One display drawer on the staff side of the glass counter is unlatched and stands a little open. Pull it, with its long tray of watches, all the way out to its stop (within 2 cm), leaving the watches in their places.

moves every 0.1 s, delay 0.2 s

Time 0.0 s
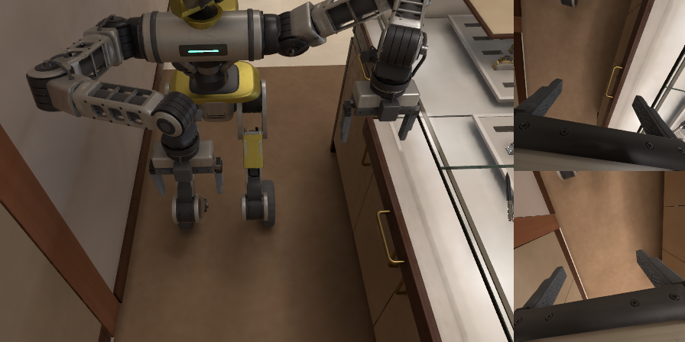C550 R465678383500600500600500503110e401633414 L559656400500600500600500503110e580610468

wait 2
R503502501500499499500
R507504503501497498500
R512506505501495496500e502512497
R516508506501494494500e503520495
R519510507502492492500e503525495
R522511509502491490500e505527495
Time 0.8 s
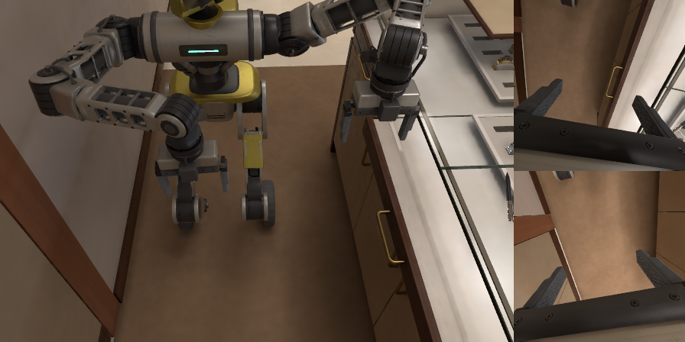C550 R470681385506600501599494509110e402638413 L559656400500600500600500503110e580610468

R525511510502491488500e505532496
R527510511502491487500e505535497
R527508511502491485500e507538499
R526506509502493483500e505542502
R524505507502494481500e506546505
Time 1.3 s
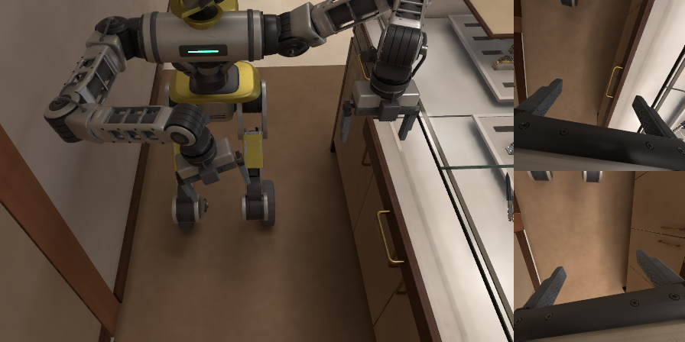C550 R482686390524597507594475524110e404651411 L559656400500600500600500503110e580610468

R521504504502496480500e505549509
R516504500502499480500e505549513
R511504496501502480500e506548516
R506505491501504481500e505547520
R499508487502507482500e504546524
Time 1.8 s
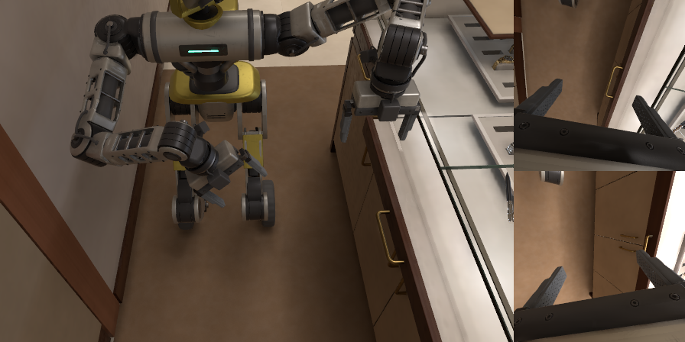C550 R493688391560579512575440528110e407681417 L559656400500600500600500503110e580610468

R493511484502510483500e504543527
R486515482501512485500e503540529
R480520481502513488500e503537531
R476524481502514490500e504533531
R474527483503514493500e503528531
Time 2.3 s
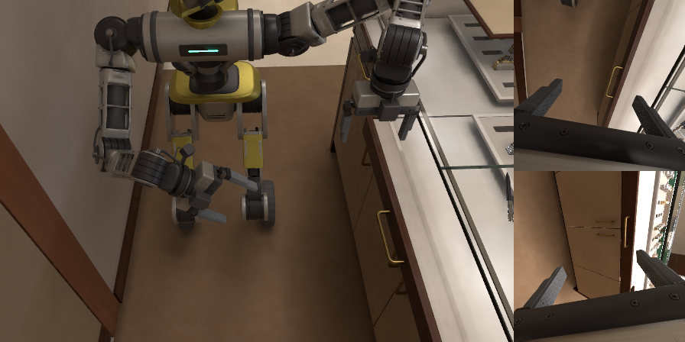C550 R488695382581558500557419514110e409704432 L559656400500600500600500503110e580610468

R471530486503514495500e503524530
R471530489503513496500e502521529
R472529492503512498500e502517526
R475527495502510499500e502513523
R479523497502508500500e501510519
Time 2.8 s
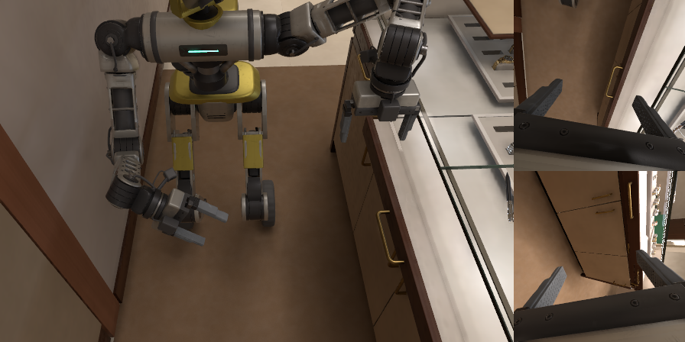C550 R473711375585550482550414496110e411716447 L559656400500600500600500503110e580610468

R483518499502507500500e501507514
R489512499e501505509
R495506500501502501500
hold
hold
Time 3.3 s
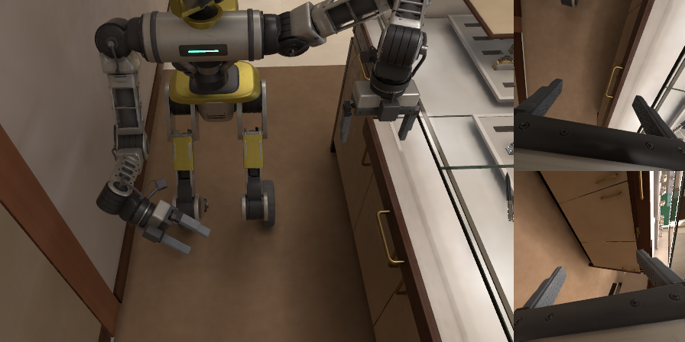C550 R465719375582551475550414489110e412720454 L559656400500600500600500503110e580610468

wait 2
L502500501
L504500502499499500500
L507500504498499500500e503499510
L509500506497498500500e503498514
L511500508496498501500e504499517
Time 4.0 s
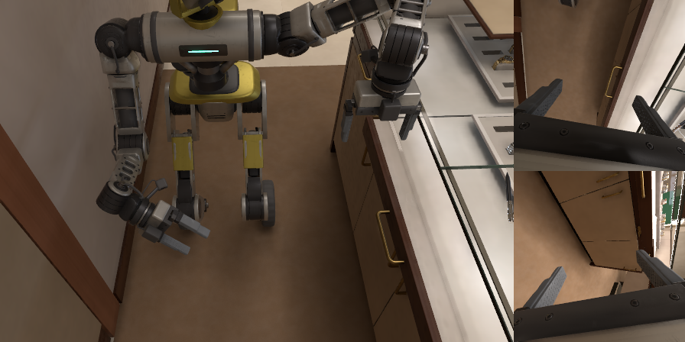C550 R465719375582551475550414488110e411720454 L561656400500600499600500504110e581610470

L513502509496498501500e505501520
L514503511495498501500e506503522
L513505512495498502500e507505524
L512507512494498503500e507507525
L511509512494498504500e507509526
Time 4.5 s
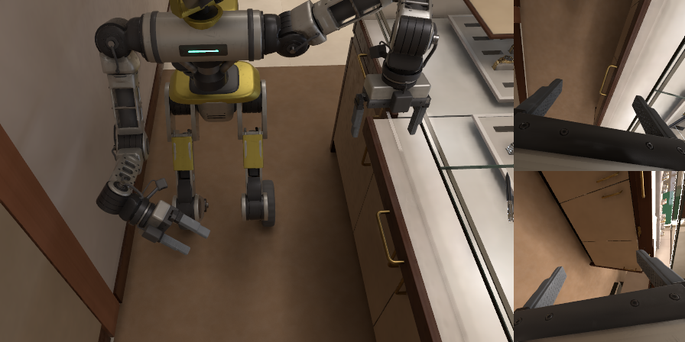C550 R465719375582551475550414488110e411720454 L567657405498600491600502507110e584611481

L508511512494499505500e508512525
L504513511494500506500e508515524
L500514510494501506500e507517522
L496515508494501506500e507518520
L492515506494502507500e507519517
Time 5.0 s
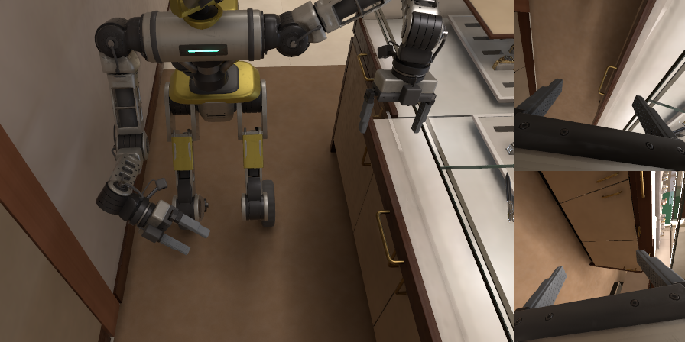C550 R465719375582551475550414488110e411720454 L571663411489597479599513508110e589618494

L489515504494503507500e506519515
L486514503494504507500e506520512
L484512502494505507500e505519509
L483510500494505506500e504516506
L482509500495504506500e504516504
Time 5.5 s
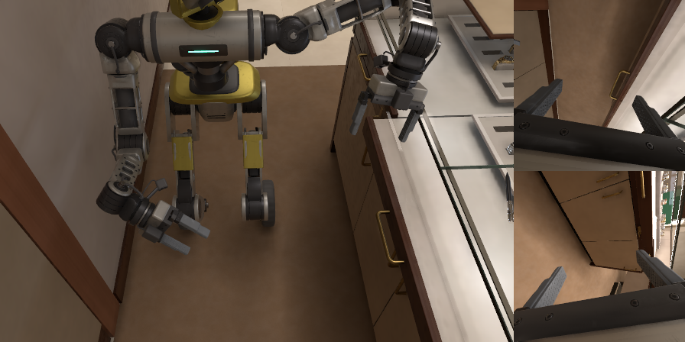C550 R465719375582551475550414488110e411720454 L566671414475592469597526501110e592629502

L483507500496504505500e504515502
L485505499497504504500e503511500
L488504499497503503500e502509500
L491503500498502502500e501506500
L495501500499502501500e501504500
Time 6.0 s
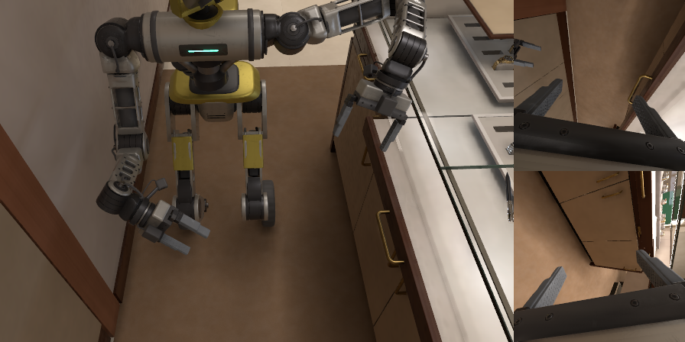C550 R465719375582551475550414488110e411720454 L557675414464586464593535491110e594636503

hold
L500500500
hold
hold
hold
L500501500
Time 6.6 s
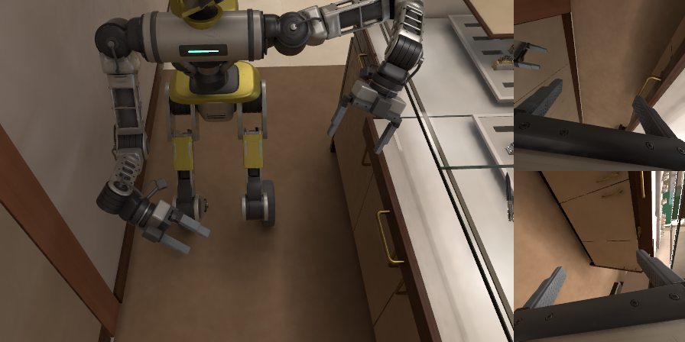C550 R465719375582551475550414488110e411720454 L555675414462585464592536488110e594637503

L500504499501499501500
L500509499502499501500e503509497
L500515498504499501500e504512492
L499520498506499501500e505516488
L497525497508499500500e505518482
L495528496508499499500e505520479
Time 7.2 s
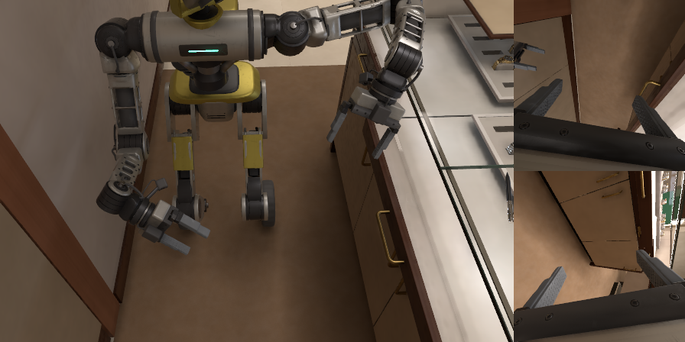C550 R465719375582551475550414488110e411720454 L555682413461587468592538492110e596641500

L493533495510499498500e505521475
L491534494510500496500e503519470
L489536494511501493500e501519466
Re500500500 L488536494511502490500e498516462
L489533492510503487500e496512459
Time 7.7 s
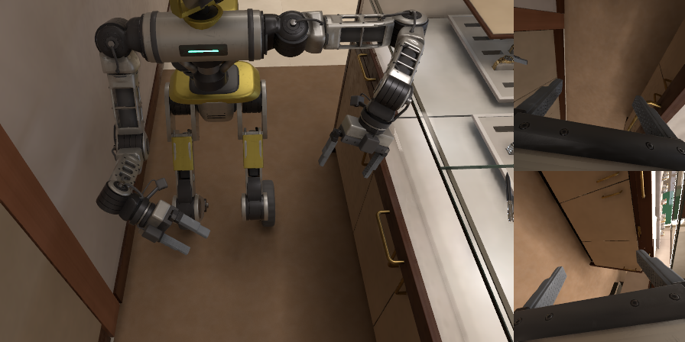C550 R465719375582551475550414488110e411720454 L551699410467593485594533499110e597652485

L491529491509503484500e493506456
L493527491508503481500e489501454
L498521489505503478500e486497455
L503515487502503476500e485493459
L508509484500502475500e483488461
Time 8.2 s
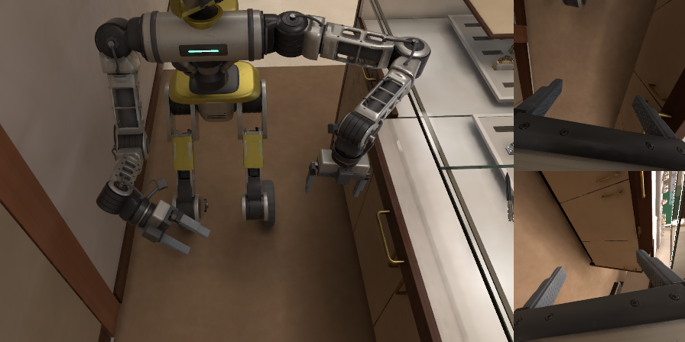C550 R465719375582551475550414488110e411720454 L546714405498600500600502497110e592655462

Re500499501 L512502482498502474500e481484464
L514495482495502474500e480480469
Re500502500 L516490481493502475500e481481474
L516485481493501477500e482482478
L515483483493501480500e482482481
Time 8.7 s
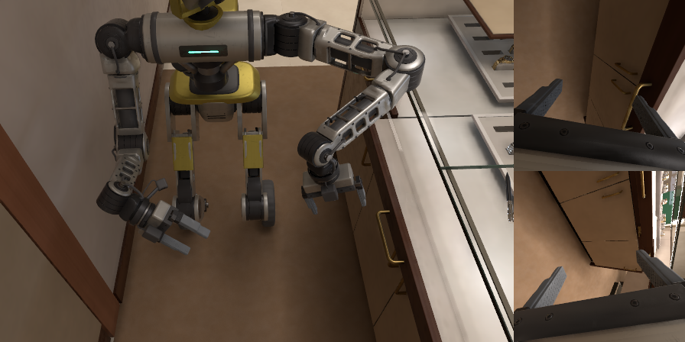C550 R465719375582551475550414488110e411720454 L553714395544589493589455495110e582646444

L513484485493501483500e486484487
L510485488493501486500e488486490
L507488491495501490500e491490493
L504493495497500494500e495495496
L502497498
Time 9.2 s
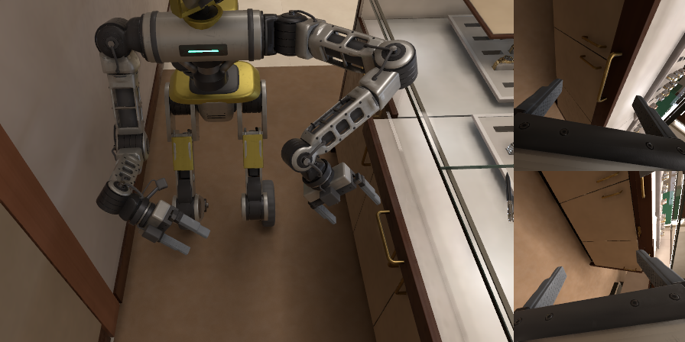C550 R465719375582551475550414488110e411720454 L559706388568571482572431501110e575638437

hold
hold
R500500500500500500460 L504505499500500500460
R500500500500500500460 L510510497500500500460
R500500500500500500460 L518517495500500500460
R500500500500500500460 L523523494500500500460
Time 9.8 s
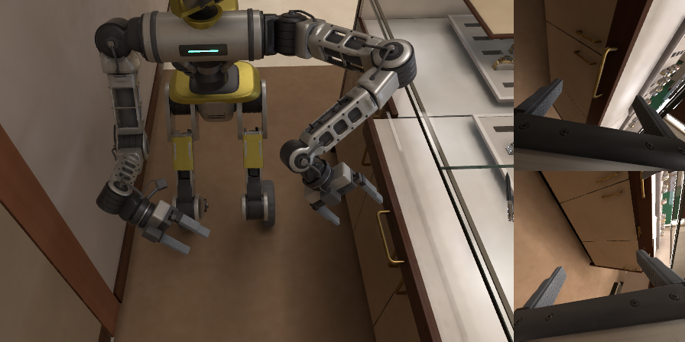C550 R465719375582551475550414488090e411720454 L561706387570569481571429502093e575639437

R500500500500500500460 L526526494500501500460e508517506
L525525494500501500487e509520507
L523522494e509520508
Re500498501 L520519494e506517505
L514514496e504510504
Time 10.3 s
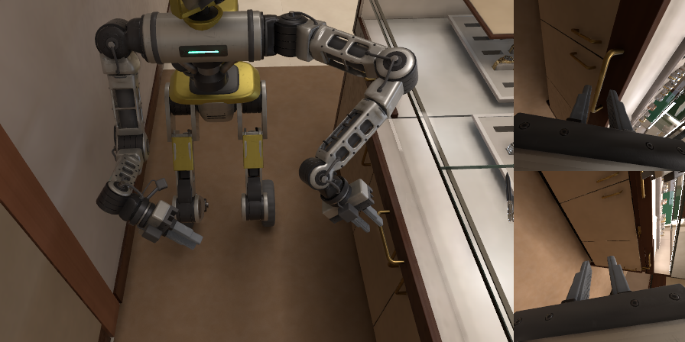C550 R465719375582551475550414488026e411720454 L573719383570569481571429502026e579648440

L509508498e502505502
hold
L501501499
hold
L499500500500500500474
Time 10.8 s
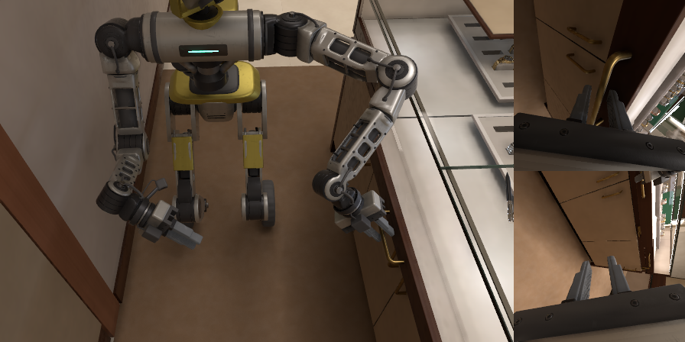C550 R465719375582551475550414488026e411720454 L579724382570569481571429502026e580651441

hold
hold
hold
L497500500
L492500500
L482500499
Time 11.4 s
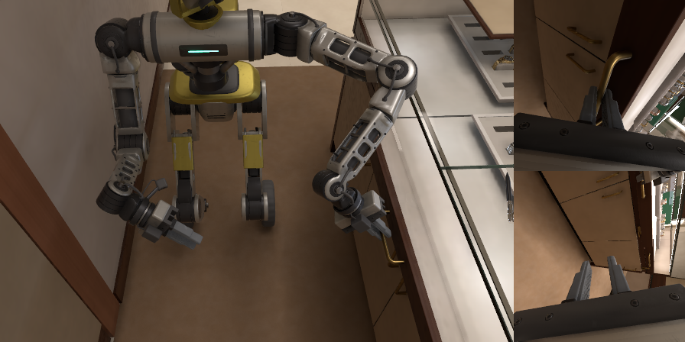C550 R465719375582551475550414488026e411720454 L579724382570569481571429502010e580651441

L470500499
L459500498
L452500498e478502477
L449500498e473502475
L448500498e471503476
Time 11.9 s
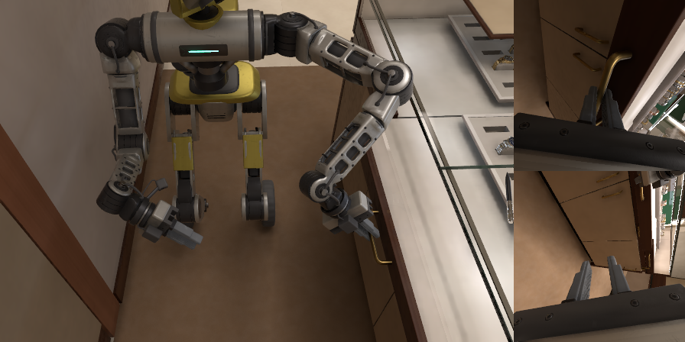C550 R465719375582551475550414488026e411720454 L567724382571568482570429503010e573652434

L449500498e469505477
L450500498
L450500498
L450500498
L450500498
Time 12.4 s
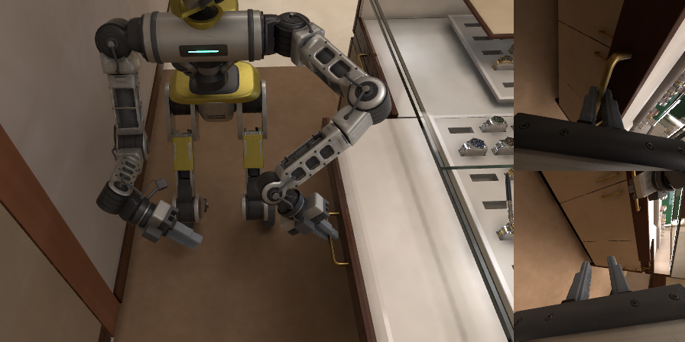C550 R465719375582551475550414488026e411720454 L542724381570569482570429503010e557655423

L450501498e461503485
L453501498e460495487
L459501498e463495490
L470501499
L481501499
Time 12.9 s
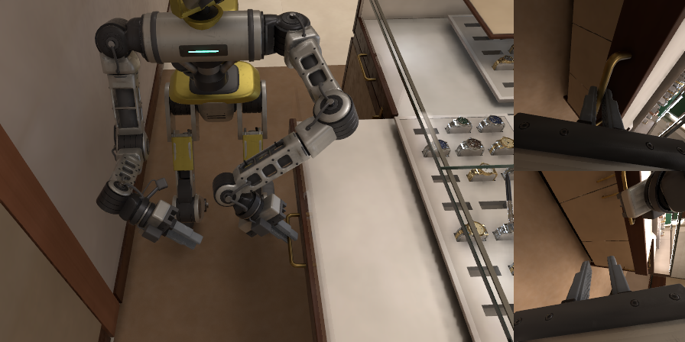C550 R465719375582551475550414488026e411719454 L517724380570569482570429503010e537656416

L491501500
hold
hold
L500500500500500500500
hold
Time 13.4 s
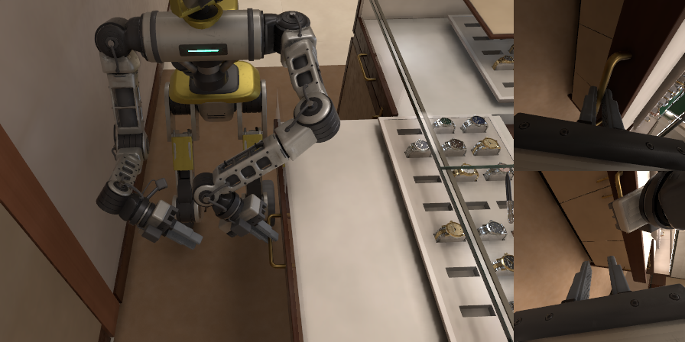C550 R465719375582551475550414488026e411720454 L510724380570569482571429503010e533656415

hold
hold
L500500500500500500516
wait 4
L495494501e495491499
L488485503500501501500e491482498
L481473505500501505500e494468500
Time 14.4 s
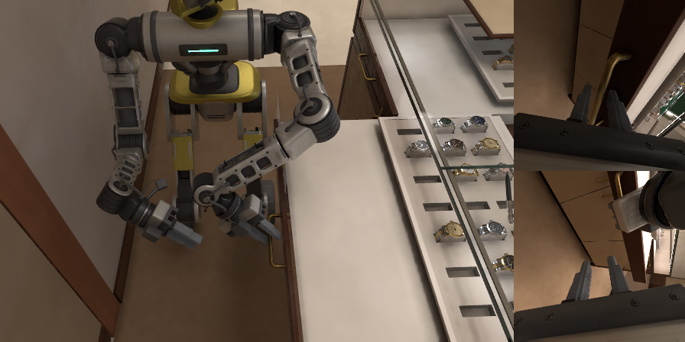C550 R465719375582551475550414488026e411719454 L510724380570569482571429503026e532655415

L480463507500500511500e503464502
R507499500499500500500 L484456507500499514500e514457507
R517498501498499500500 L492453507499499515519e521460510
R528498501497498501500 L500453507499500514500e530467514
R537497501497498501500 L506453506500500514534e535475516
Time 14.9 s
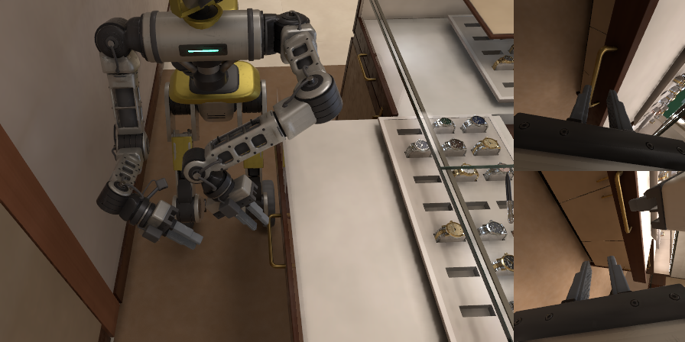C550 R467719375582551475550414489026e413719454 L501706383558579481581442503027e535636417

R542497502496498501500 L510453506500500514500e537478519
R543497502496497501500 L512454506500500514527
R542497502496497501500e513495493 L514456506500500514500
R540497501496498501500e509494492 L514458506500500513509
R530498501497499501500e506495493 L511468505499500510500
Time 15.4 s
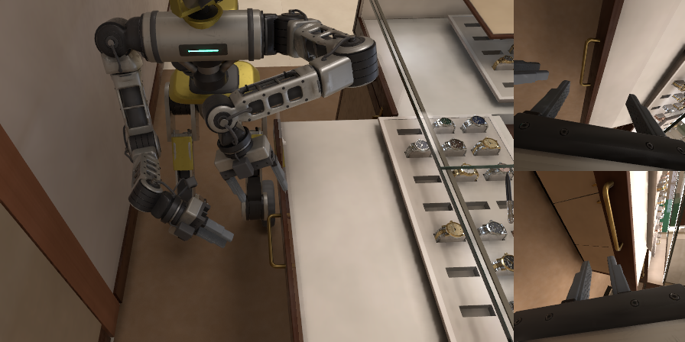C550 R488717375582551475552415497026e422717452 L505680387534592480594466502101e555624427

R519498501e503496494 L508479503500499507500
R510499501499499500500e500498497 L504490501
L502497500500500501500
L500500500
hold
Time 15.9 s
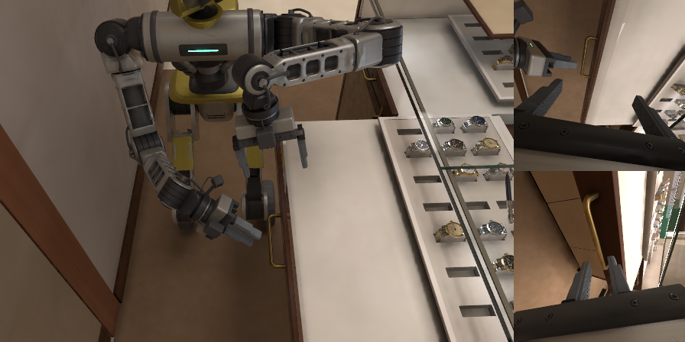C550 R500716376582551475553415502026e424716449 L510668389521596480598479503110e562622433

R500500500
R507505498e499499497
R515510496e499496492
R520513494e504494492
R522514493e506493492
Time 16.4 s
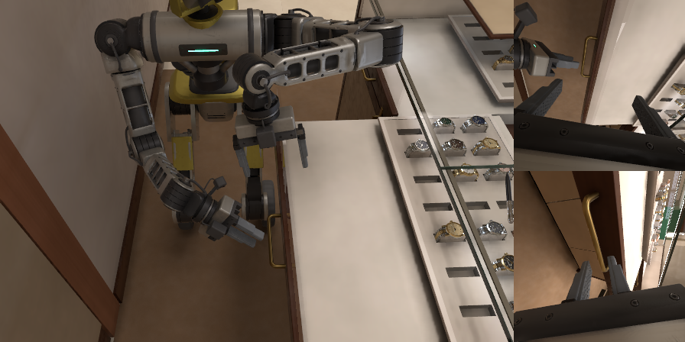C550 R503719375582551475553415502026e424715447 L510668389521596480598479503110e562622433

R519511495e504494492
R512507497e501496493
R505503498e499498496
R501502499
hold
